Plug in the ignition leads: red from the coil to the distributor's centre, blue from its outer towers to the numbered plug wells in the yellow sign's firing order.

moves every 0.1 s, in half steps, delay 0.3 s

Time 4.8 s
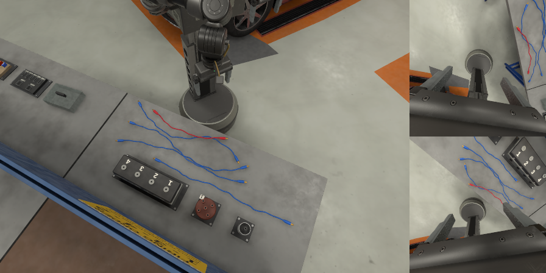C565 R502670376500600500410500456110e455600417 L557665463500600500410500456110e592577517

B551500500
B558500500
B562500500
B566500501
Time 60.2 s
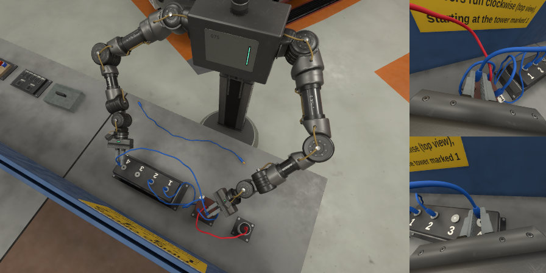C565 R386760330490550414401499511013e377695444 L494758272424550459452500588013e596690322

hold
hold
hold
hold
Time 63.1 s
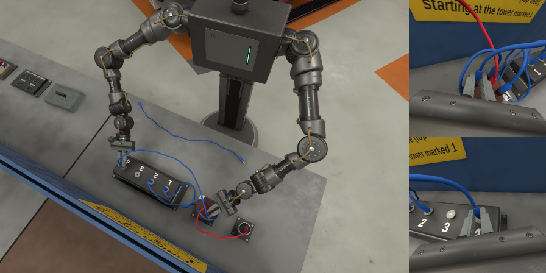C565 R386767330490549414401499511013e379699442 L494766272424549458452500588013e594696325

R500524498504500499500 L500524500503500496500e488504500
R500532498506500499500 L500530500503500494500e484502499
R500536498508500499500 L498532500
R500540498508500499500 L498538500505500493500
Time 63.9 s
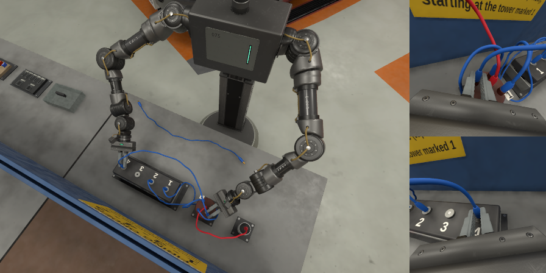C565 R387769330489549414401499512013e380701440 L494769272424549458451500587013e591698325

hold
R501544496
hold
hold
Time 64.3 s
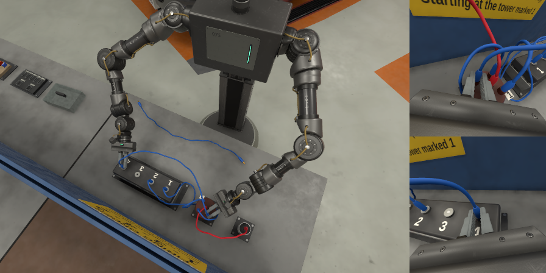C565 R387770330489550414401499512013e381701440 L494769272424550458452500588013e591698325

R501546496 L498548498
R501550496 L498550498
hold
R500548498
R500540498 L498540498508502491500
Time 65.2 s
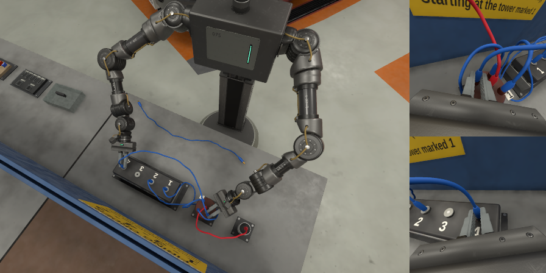C565 R386770330489550414401499512013e380701440 L494769272424549458452500588013e591698325

R500496500500500500500 L500498500
L500496500502500500500
hold
hold
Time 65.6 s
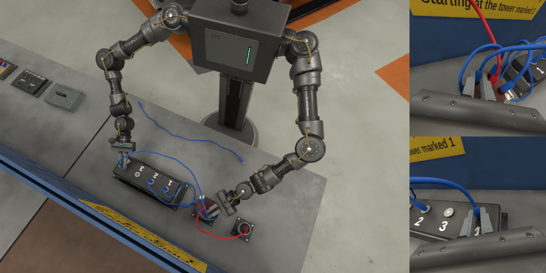C565 R386770330490550414401500511013e380701442 L494769272424550458452500588013e593697325

R502498502
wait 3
R502498502500500500510 L500496500498500500510
R502498502500500500508 L500496500498500502507
hold
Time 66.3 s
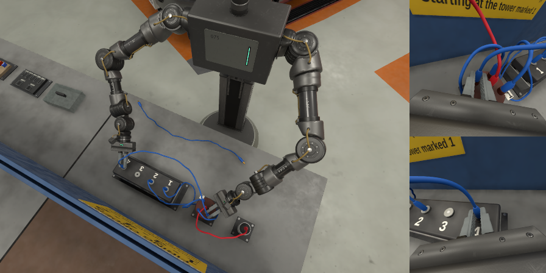C565 R386770330490550414401500511013e380701442 L494769272424550459452499588013e593697325

hold
L504502501
R501500514 L517500509
R502494535 L535492522500502498500
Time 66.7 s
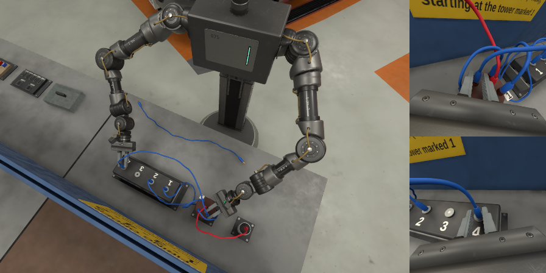C565 R387769330490550414401500511021e380700442 L494768272424549458452500588020e593697325

R507482564502498500500 L560480537503508492500
R511470587504498499500 L580468551507516485500
R510470601516492499500 L579470559510526475500e569420490
R507476607533486498535 L566480564514536466536e541412487
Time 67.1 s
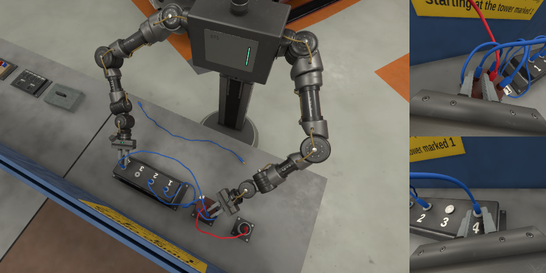C565 R387768336490551414401500511021e378698447 L500766276424551460454500589020e601694325

R501486608543482497500 L553490568513542460500e513410484
R499496608549480499500 L544496573512544457500
R499502609551478501500 L537500580510546455500
R499500611552478503500 L534500581506546454500
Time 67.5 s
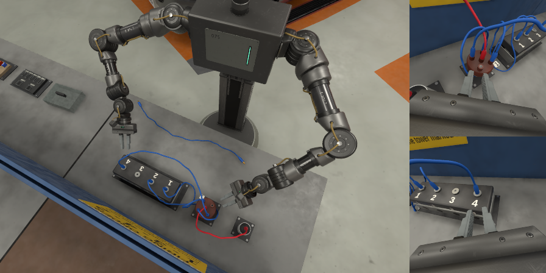C565 R389763357497566425400499503035e373685462 L515761288430569480474501596030e611678322

R497504611552480503500 L536504582502544454500
R495508611552480505500 L534510581500544455500
R495514611552480507500 L534516581496544455500e437466489
R495518611551478509500 L533518577492544456500
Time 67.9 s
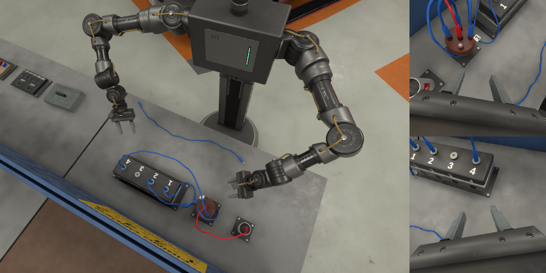C565 R389763379505587451401499489056e371675468 L522761304451587501504501600056e605665319

R495522609551478511500e497492473 L533522577488544455500e422492490
R497526609551480513500e498502465 L531526575485544457500e414502495
R495530607550480517500 L531532575483544458500e407512500
R495534607550478517500 L532536571479544460500e404528503
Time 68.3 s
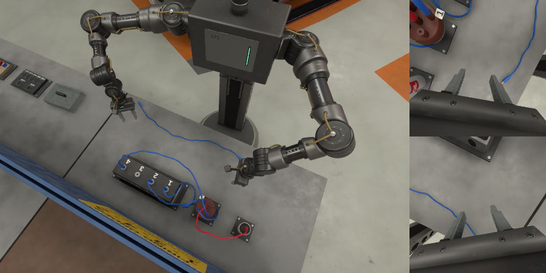C565 R388766401504599484403500474056e371673466 L529765319480598506534501594056e592660318

R494536604549478519500e502516441 L529538568476544463500
R494540604547480521500e505512428 L527540568474544465500
R493542594539484519500e506512434 L525544563475540469500
R494542582530488515500e505510446 L524546559476532475500
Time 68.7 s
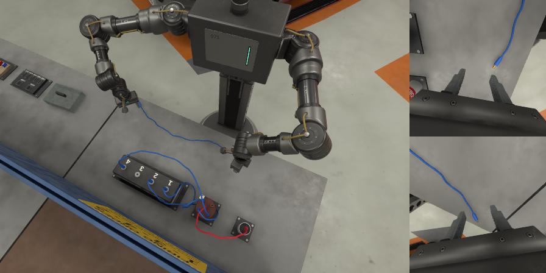C565 R387773422493598516408500461056e371675459 L535772333507600494560500580056e574665318

R495540560519492509500 L518544546484520485500
R498532534 L511538528491510492500
R501520514 L506524511
L503512505
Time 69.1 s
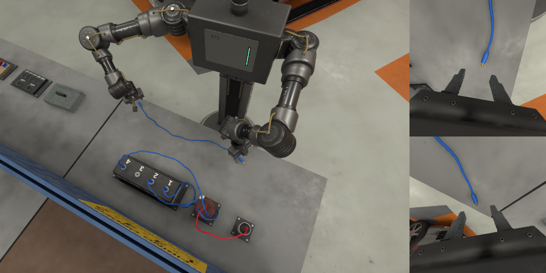C565 R386781439481591536412500452056e372678448 L540781345521595475577500564056e551675325

L502502500
hold
hold
R498512502502498502469 L500512500500500500469
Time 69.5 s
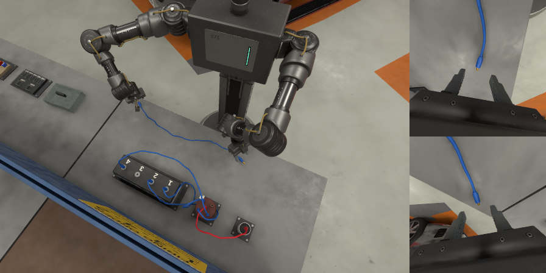C565 R386784441480591536412500452056e372679448 L540784346521594474578500563056e549678327

R498526502 L502526498
R498540500502496500500 L502542498
R498546498 L502548498
R500544500500498500500 L502546500
R500536500 L500536500
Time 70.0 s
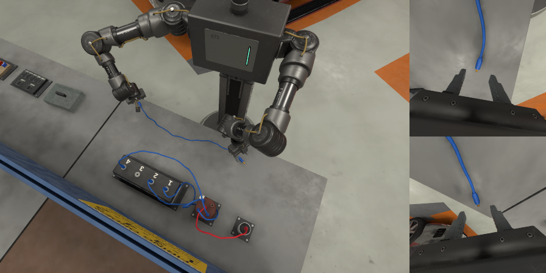C565 R386787441479590537413500451044e373682446 L541787346522594474578500563038e550682327

R500522500 L500522500
R500512500 L502512500
hold
R500502500 L500502500
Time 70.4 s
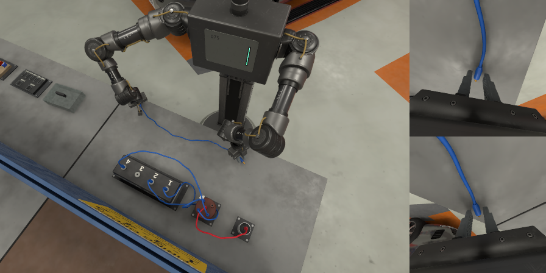C565 R386796441479590537413500450025e374687444 L541796346522594474578500563025e551689329

hold
R500502500500500500475 L500502500500500500475
hold
hold
hold
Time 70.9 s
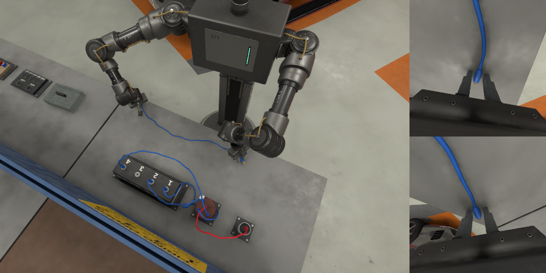C565 R386796441479590537413500450025e374687444 L541796346521594473578500563024e551689329

hold
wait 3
R501482494 L496480501
R507460485498500500500 L491454503502498502500
R512436466494502497500e490460500 L485426495509490508500e521430473
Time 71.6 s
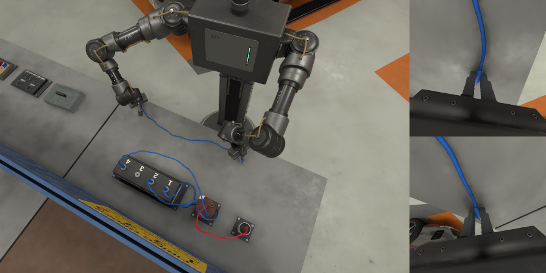C565 R386796441479590537413500450013e374687444 L541796346521594473578500563013e551689329

R517424448489506494500e489450504 L482416487518478515500e558414459
R521420429478510488500 L478418476526468525500e597414456
R523426415467516482500 L479430470527462529500
R523434405459520481500 L476436463527460533500
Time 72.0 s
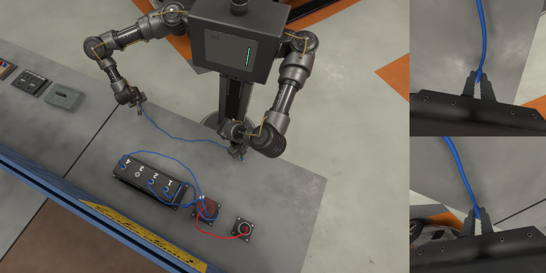C565 R387787436480592534413500451013e373680445 L538786346519596478575500566013e555677324

R522442398457520480500 L475440459524460535500
R523448394454520482500 L474444453522460538500
R521452390453520481500 L475448449519460540500
R522458388452522483500 L475450445517460540500
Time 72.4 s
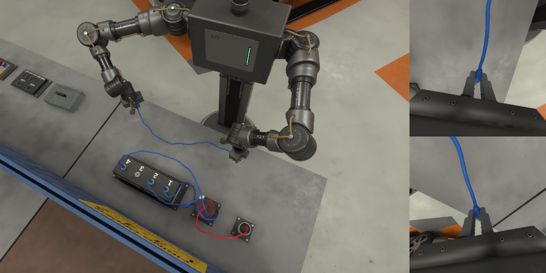C565 R392773419493599513408499461013e370671454 L534772340502600499555500583013e580666318

R522462388452522485500 L474454443513460541500
R522470386451522489500 L472458440509458542500e592512518
R523474384449522491500 L471462436507458542500e584520521
R523482382448520493500 L469468434504460543500e570526520
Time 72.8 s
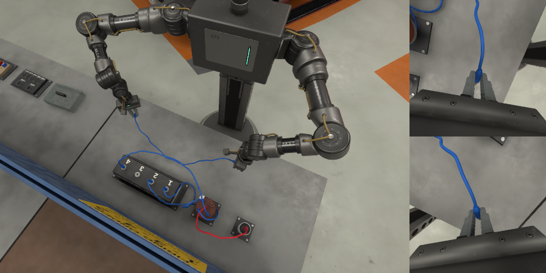C565 R396764397505598482403500475013e370669460 L529761329475596508530500595013e602665319

R523488382450520493500e502530478 L471478432503460543500e563540523
R521494380450522495500e505534462 L468482427499460542500
R519498380450522497500 L469490425495460542500
R521508384449522499500 L468500427491458541500
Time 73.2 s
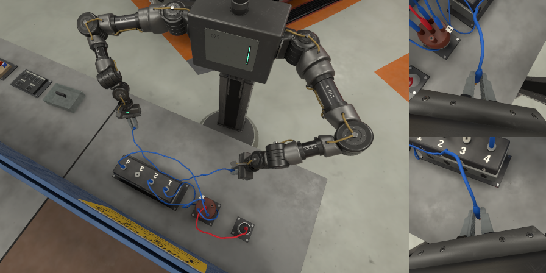C565 R400759373505586449401500489013e370674458 L523754316446584501502500600013e617670323

R517510383451520501500 L464504427488458543500
R512514386461518503500 L454510427485460540500
R508518388473514503500 L446516425483462538500e466582510
R506520397486508501500 L439520430487472526500
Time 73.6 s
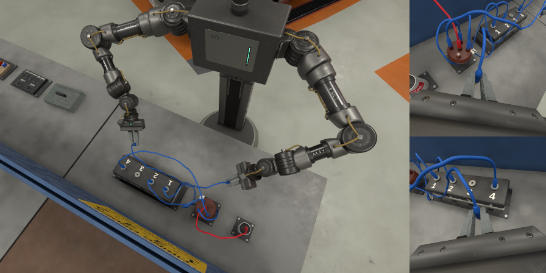C565 R404758349497564423400500504013e373685447 L516752301427566480474500596013e623682327

R503524413494502501500e531526426 L436524440494484513500
R501520437 L442518459
R499514459 L457514478
R499508482 L477508494500500500500
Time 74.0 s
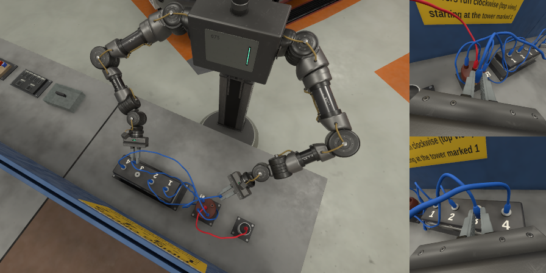C565 R405761327490550414401500511013e380695432 L506755286422546459453500588013e614695328

L492502501
hold
hold
R500500500
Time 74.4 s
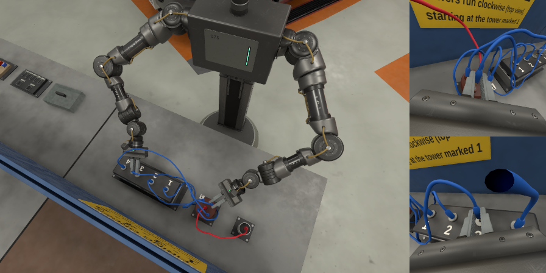C565 R405764319491550414401500511013e382697427 L498758282422545457452500588013e607697327

hold
hold
hold
hold
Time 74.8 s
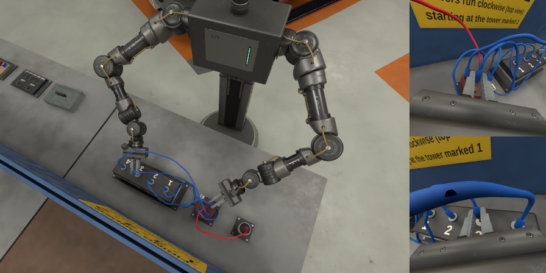C565 R405764319490550414401500511013e382697427 L498758282422545457452500588013e607697327

hold
hold
hold
hold
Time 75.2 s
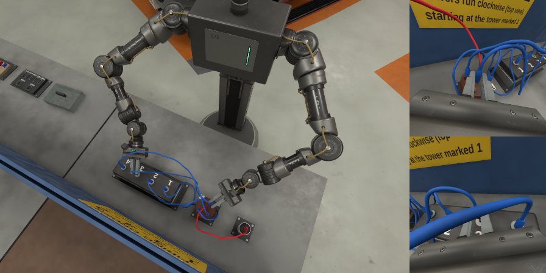C565 R405764319490550414401500511013e382697427 L498758282422545457452500588013e607697327

hold
hold
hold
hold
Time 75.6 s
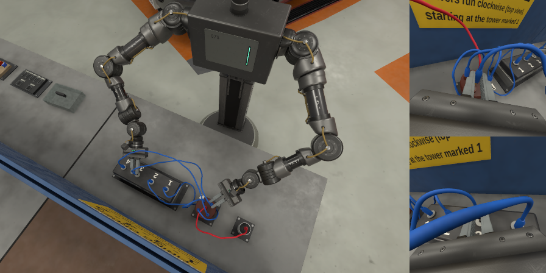C565 R405764319490550414401500511013e382697427 L498758282422545457452500588013e607697327

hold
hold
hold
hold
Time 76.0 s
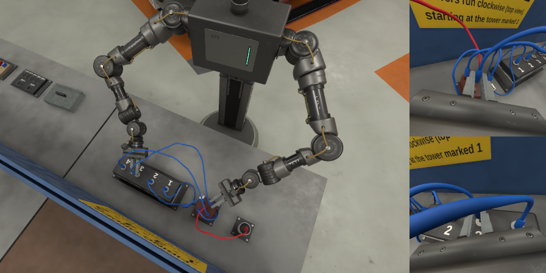C565 R405764319490550414401500511013e382697427 L498758282422545457452500588013e607697327

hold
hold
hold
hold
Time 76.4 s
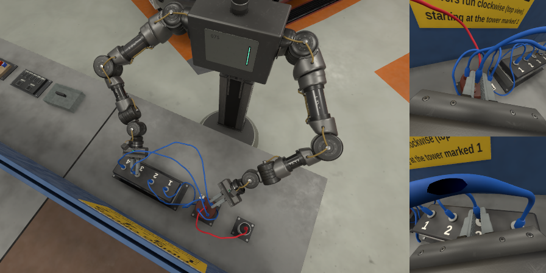C565 R405764319490550414401500511013e382697427 L498758282422545457452500588013e607697327

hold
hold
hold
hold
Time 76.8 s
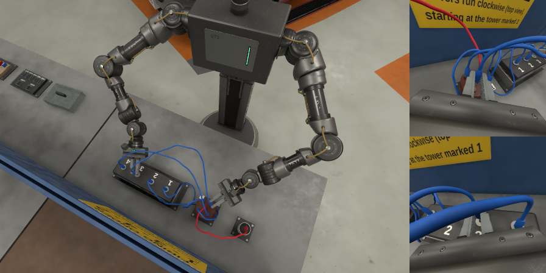C565 R405764319490550414401500511013e382697427 L498758282422545457452500588013e607697327

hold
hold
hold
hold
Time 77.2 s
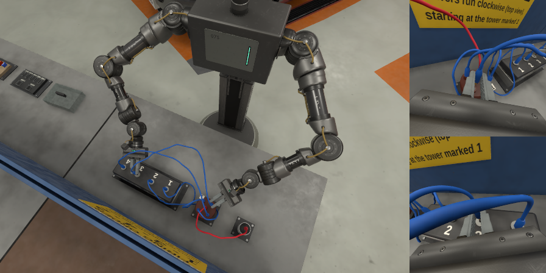C565 R405764319490550414401500511013e382697427 L498758282422545457452500588013e607697327

R502502500494500501500 L502510500494500509500
R502504502487500502500 L502522502491500517500
R501506504487500502500 L504530503491500517500
R500506502490500500500 L504526503494500511500
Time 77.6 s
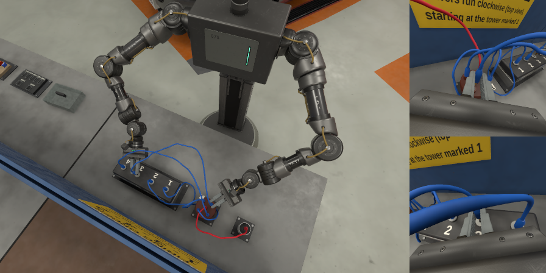C565 R405764319490550414401500511013e382697427 L498758282422545457452500588013e607698327

R500510502 L504522501497500506500
R500512500 L502518500
R500512500 L500514500
R502512500 L500512500
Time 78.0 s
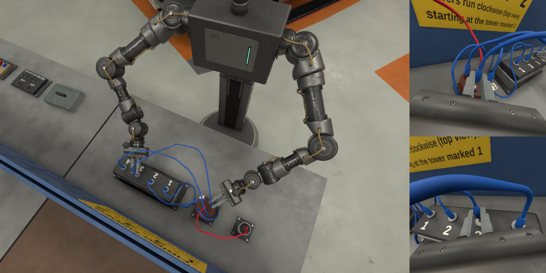C565 R405765320490543410401500511013e384701429 L499763282418535455452499588013e607706331

L500508500
R500506500
hold
hold
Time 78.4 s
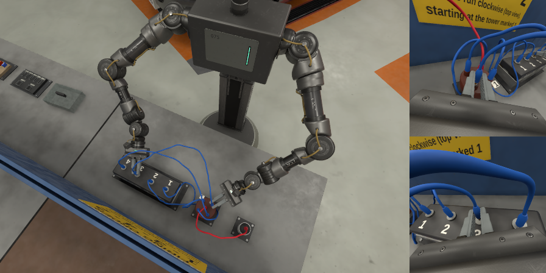C565 R405767320490542410401500511013e385702428 L499766282417534455452499588013e606708332

hold
R500512498 L500514500500500498500
R500522498504500501500 L498524500
R500528498504500499500 L498530500503500494500
R500530498506500499500 L498532500
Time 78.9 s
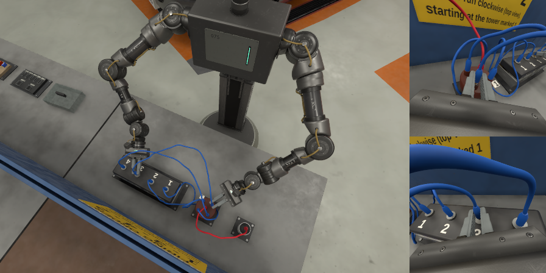C565 R405767320490542410401500511013e385703428 L499766282417534455452499588013e606708332

R500536498509500497500 L498538500505500493500
R500536498511500498500 L498542500506500491500
R500540498 L498540498
R500542498 L498544498
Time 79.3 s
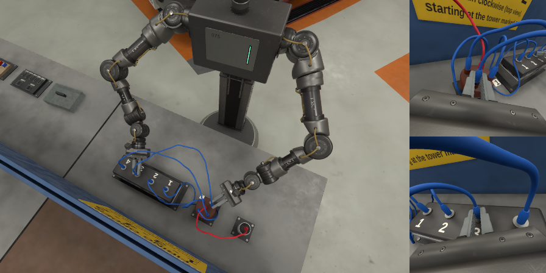C565 R405770320490542410401500511013e386704427 L499768282418534455452500588013e604710333

R500544498 L498544498508500489500
R500544498513498498500
hold
hold
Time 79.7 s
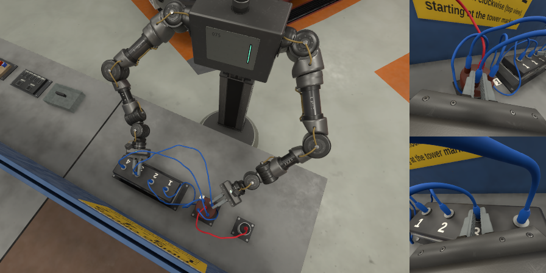C565 R405770320489542410401500512013e387705427 L499768282418534454452500588013e604710333

R501546496e502498488 L496548497
R501550496514498499500 L496550497e489498496
L496550497508502487500
R501548496 L496548497
R500540498513498498500 L498540500508502489500
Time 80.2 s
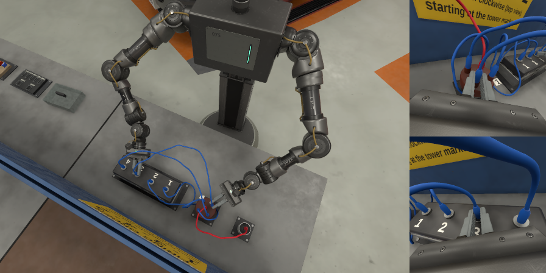C565 R405770320489542410401500512013e386704426 L499768282418534454451500587013e603710332

R500528498511498498500 L498530500505502493500
R500518498506498499500 L498518500505502495500
R500508498504498499500 L498510500503500496500
R500502498 L498502500
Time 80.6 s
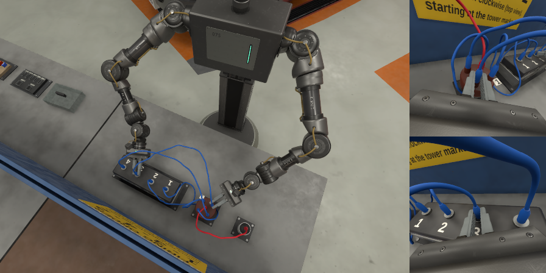C565 R405770320489542410401500512013e386704427 L499768282418534454452500588013e604709332

R500496498502500500500 L500498500502500498500
R500496500500500500500 L500496500
L500496500500500500500
hold
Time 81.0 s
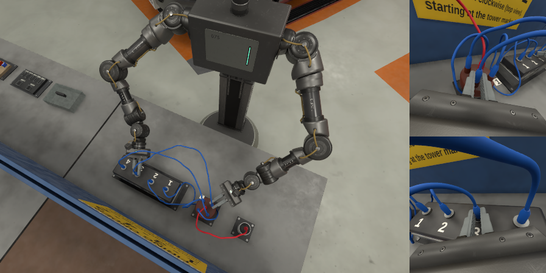C565 R405770320490543410401500511013e385704428 L499768282418535455452500588013e605709332

hold
R500498502500500500500
hold
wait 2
R502498502500500500510 L500496500500500502510
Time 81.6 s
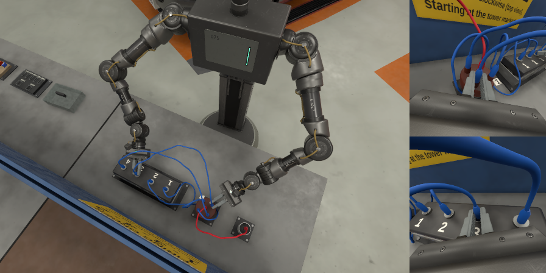C565 R405770320490543410401500511013e385703428 L499768282418535455452500588013e605708332

R502498502500500500507 L500496500500500502507
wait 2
R500504502 L502504502
R501498514498500502500 L513500508
R502490533 L529494517
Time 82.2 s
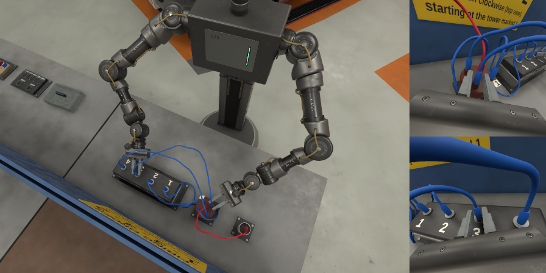C565 R406769320490543410401500511020e385703428 L499767282418534455452499588020e605708332

R506478558 L552480529498500500500
R507464576 L568466539
R511456589 L577454544
R511450589500500500530e469464570 L579450547500500500530
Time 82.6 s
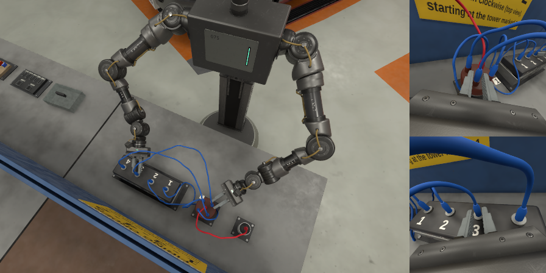C565 R406768324490542410401500511020e383702433 L502767284418534455452499588020e612707333

R510450583e474464565 L574450542
R507454572e479468559 L565454536
R506466556 L548464527
R504476537 L533476518
